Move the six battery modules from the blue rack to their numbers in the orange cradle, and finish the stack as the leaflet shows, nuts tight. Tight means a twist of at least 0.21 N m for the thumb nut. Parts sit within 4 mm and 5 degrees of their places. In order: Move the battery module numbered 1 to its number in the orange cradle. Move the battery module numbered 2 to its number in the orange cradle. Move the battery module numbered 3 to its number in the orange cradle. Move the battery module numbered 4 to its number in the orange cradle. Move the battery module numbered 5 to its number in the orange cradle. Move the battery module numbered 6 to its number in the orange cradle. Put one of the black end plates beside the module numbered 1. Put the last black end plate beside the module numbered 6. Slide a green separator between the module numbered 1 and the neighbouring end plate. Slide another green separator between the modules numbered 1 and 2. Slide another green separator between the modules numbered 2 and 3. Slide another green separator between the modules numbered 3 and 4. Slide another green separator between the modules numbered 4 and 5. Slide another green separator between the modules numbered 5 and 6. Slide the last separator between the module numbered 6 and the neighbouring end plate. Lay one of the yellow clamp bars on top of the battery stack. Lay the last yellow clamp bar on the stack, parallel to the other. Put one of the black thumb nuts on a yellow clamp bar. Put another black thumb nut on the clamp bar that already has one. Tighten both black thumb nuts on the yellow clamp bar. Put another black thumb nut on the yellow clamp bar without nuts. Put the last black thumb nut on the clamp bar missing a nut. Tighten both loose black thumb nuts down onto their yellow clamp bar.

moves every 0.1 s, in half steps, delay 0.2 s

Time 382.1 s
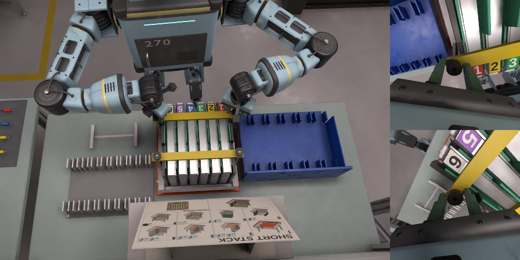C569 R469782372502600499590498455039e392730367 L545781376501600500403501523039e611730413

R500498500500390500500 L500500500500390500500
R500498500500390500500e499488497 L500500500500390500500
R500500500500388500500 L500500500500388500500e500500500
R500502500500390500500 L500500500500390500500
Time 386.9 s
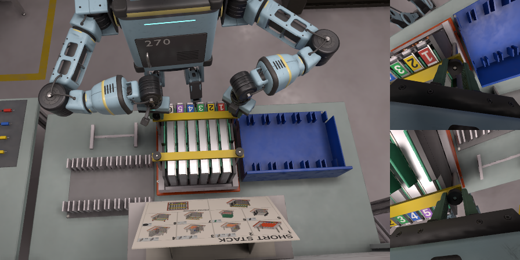C569 R469782373502600499402502520029e392738368 L545781377502600500570499429029e612726413

hold
R500502500500502500504
hold
hold
L496500495499500502510
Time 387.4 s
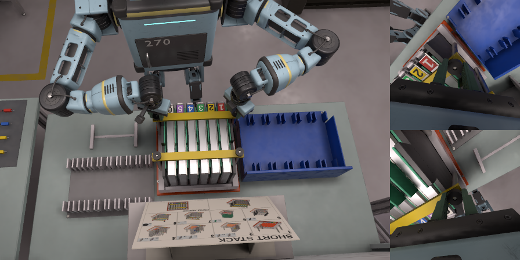C569 R469782373502600499404502528029e392738368 L545781377502600500562499422029e612726413

hold
hold
hold
L500500500500494500500
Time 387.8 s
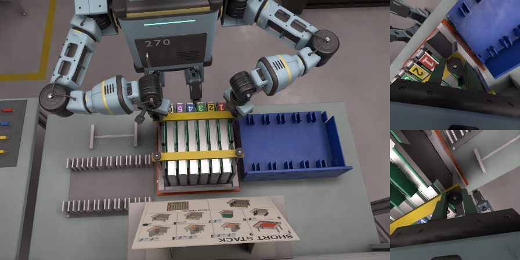C569 R469782373502600499404502528029e392738368 L545781376501600500562499422039e612727413

L500500500500462500500
L500500500500426500500e501498498
L500500500500410500500
L500500500500406500500
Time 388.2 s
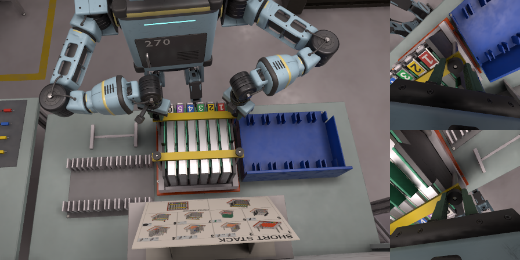C569 R469782373502600499404502528029e392738368 L545781376501600500581499442039e612726413

L500500500500406500500
L500500500500406500500
L500500500500406500500e500498500
L500500500500406500500
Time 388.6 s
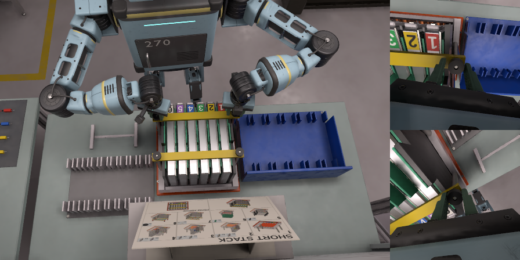C569 R469782373502600499404502528029e392739368 L545781376501600500600499507039e612728413

L500500500500406500500
L500500500500408500500
L500500500500408500500
L500500500500412500500e500498500
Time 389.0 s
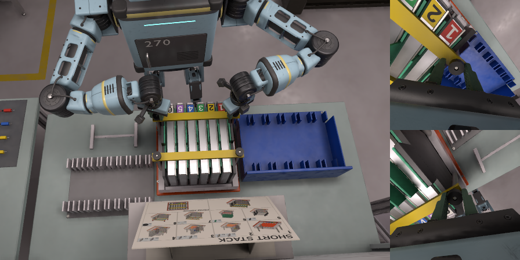C569 R469782373502600499404502528029e392739368 L545781376501600500572499570039e612728413

L500500500500444500500
L501500498500480500500
hold
hold
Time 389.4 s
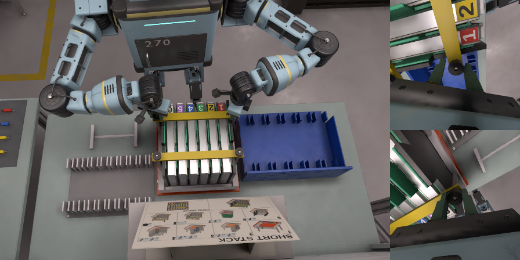C569 R469782373502600499404502529029e392738368 L545781376501600500537500593039e612728413

L500500500500500500484
hold
L500500500
hold
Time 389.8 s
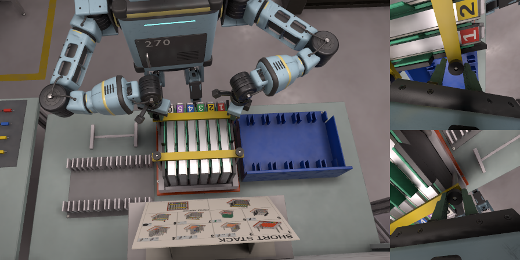C569 R469782373502600499404502529029e392739368 L545782377501600500537499593031e612728413

L497500496500508500500
L497500496500544500500
L497500496500582500490
L498500495500602500500
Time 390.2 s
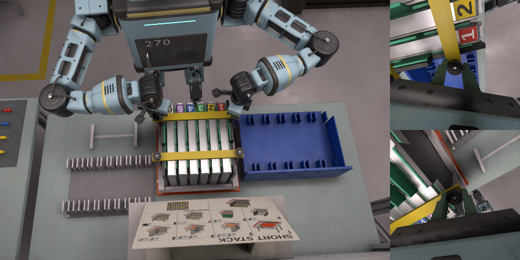C569 R469782373502600499404502529029e392739368 L545782377501600501549499587031e612728413

L498500495500606500500
L498500495499606502500e499492497
Re498494499 L498500495499608502500
L497500494499608502500
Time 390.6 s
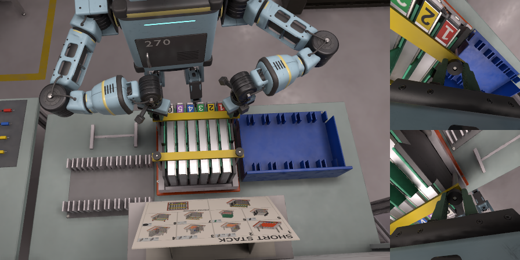C569 R469782373502600499404502529029e392739368 L545782377502600501595498530031e612727413

L497500494499598502500
L497500494499562502500
hold
L496500495499506502500
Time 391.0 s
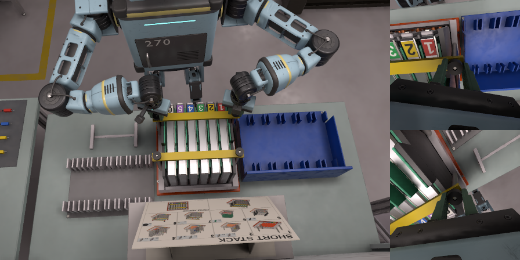C569 R469782373502600499404502529029e392738368 L545782377502600501594499466031e612727413

hold
hold
R500500500501514498500 L496500495499514502500
R500500500501526498500 L496500495499526502500
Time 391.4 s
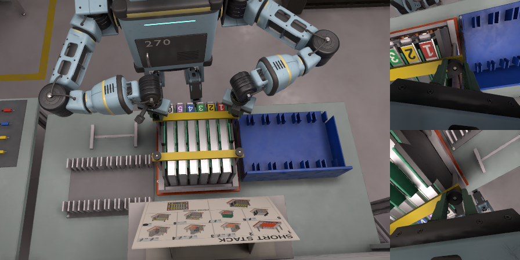C569 R469782373502600499404502529029e392738368 L545782377502600501593499464031e612727413

R500500500500522500500 L496500495499522502500
hold
hold
L496500495499516502500
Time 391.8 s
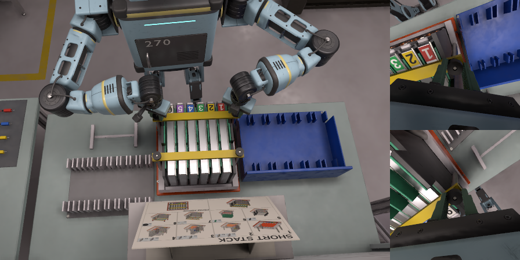C569 R469782373502600499408502539029e392738368 L545782377502600501588499453031e612727413

L496500495499528502500
L496500495499522502500
hold
hold
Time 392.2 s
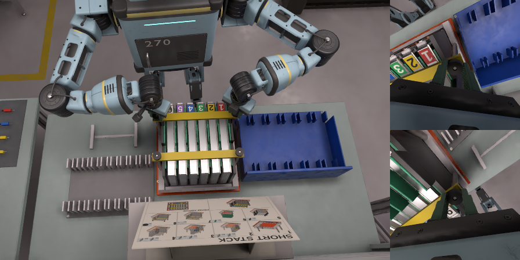C569 R469782373502600499408502540029e392738368 L546782377502600501582499442031e612727413

L496500495499516502500
L496500495499528502500
L496500495499522502500
hold
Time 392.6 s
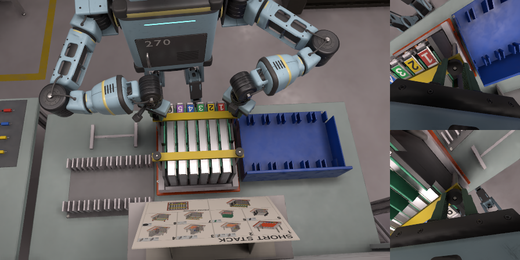C569 R469782373502600499408502540029e392738368 L546782377502600500576499435031e612727413

hold
R500500500503516499500 L496500495499504502500
R500500500503528499500
R500500500500524500500
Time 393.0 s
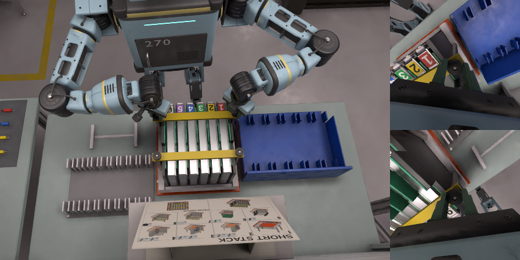C569 R469782373502600499410502543029e392738368 L546782377502600501573499432031e612727413

hold
hold
R499500497500502500514 L496500495499502502513
hold
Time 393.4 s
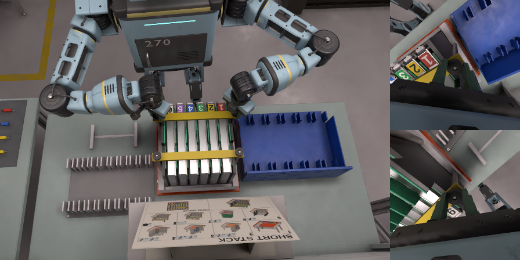C569 R469782373502600499414502551030e392739368 L546782377502600501573499432031e612727413

hold
hold
R500498500 L500496500
R500480500 L500480500
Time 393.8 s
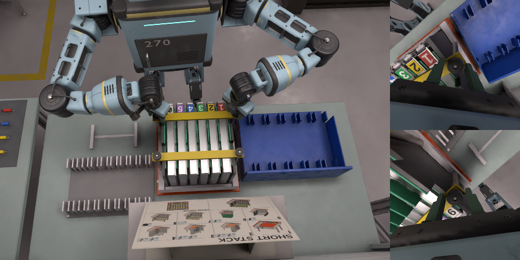C569 R469782372502600499414502552044e392739368 L545782376501600500573499431044e612727413

R498458499500500500506 L500462500
R493442496e492446494 L504448500
R484438492e484434496 L509444496500498500506
R470442480500498500500e468448506 L515450492500488500500
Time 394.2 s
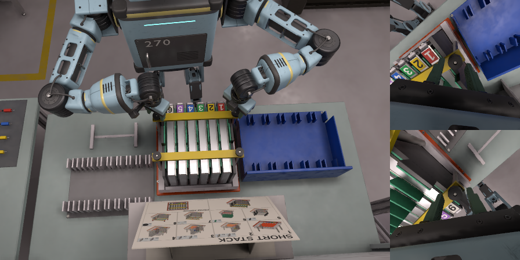C569 R468774372502600499414502552050e392733367 L545775376501600500573499431044e612724413

R454452471503494499500 L524464488500476500500
R444456464502494501500e447470519 L538466479500464500500
R443462463500494500500e447458524 L550466474501456498500e513480523
R455470470500494500500e457464522 L554466474501456498500e513480523
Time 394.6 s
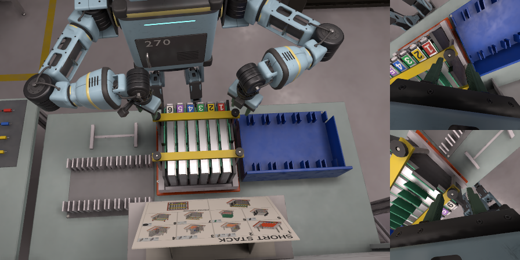C569 R459763367502600499413502549050e383724370 L551765373501600500583500444050e614720416

R466478478 L551468477500460500500
R481490488 L540476480500466500500
L528484485500476500500
L515492492500488500500
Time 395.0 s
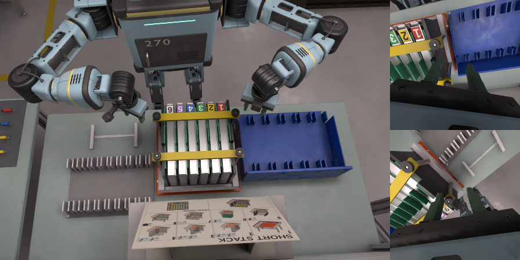C569 R452758362502600499411502546050e376719373 L561759369501600500596500471050e616717420

hold
L500498500
hold
hold
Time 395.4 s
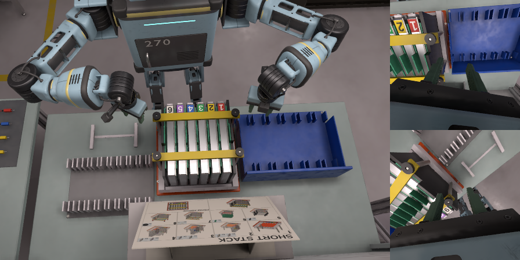C569 R452758362502600499412502547050e376719373 L563757368501600501597500476050e616716420

hold
hold
hold
hold
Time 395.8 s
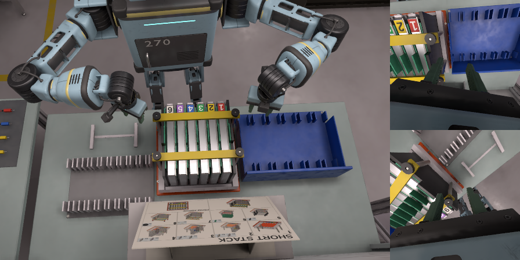C569 R452758362502600499412502547050e376719373 L563757368501600501597500476050e616716420

hold
hold
hold
hold
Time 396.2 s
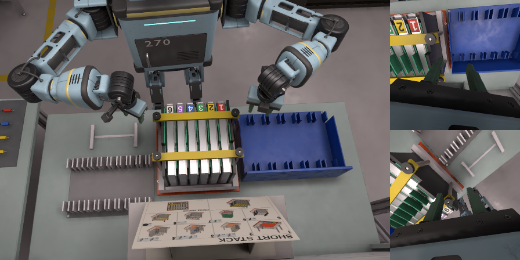C569 R452758362502600499412502547050e376719373 L563757368501600501597500476050e616716420

done
